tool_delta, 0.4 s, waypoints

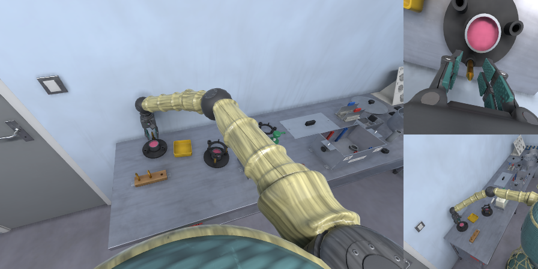R -314 777 760, 0 100 0, -96 0 -29, 42. Base. Head -20 46. Camera 849, 0 71 70, 100 0 0

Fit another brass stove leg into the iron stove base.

R504500449 B500500500
